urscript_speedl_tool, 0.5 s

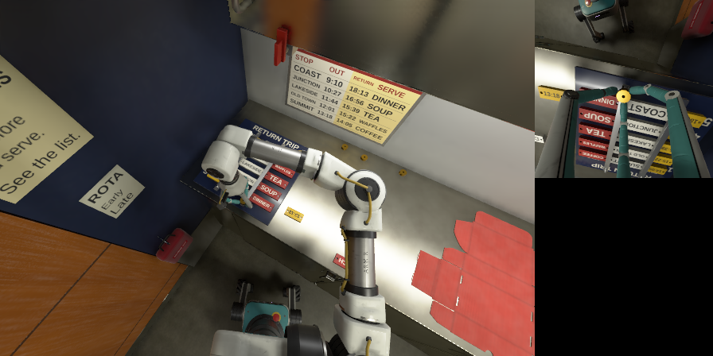R -91 767 293, 10 99 2, -65 5 76, 27, tips 0 -20 199, 17 9 199, -17 10 199. Base. Camera 819, 0 89 45, 100 0 0

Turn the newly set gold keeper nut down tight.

speedl(in_tool([0.000, -0.002, 0.001, -0.11, 0.13, -0.43]), a=5)
rq_move(209)
set_thumb([0.000, -0.003, 0.000])
set_index([0.002, 0.002, 0.000])
set_middle([-0.003, 0.000, 0.000])
set_base([0.000, 0.000, 0.000])
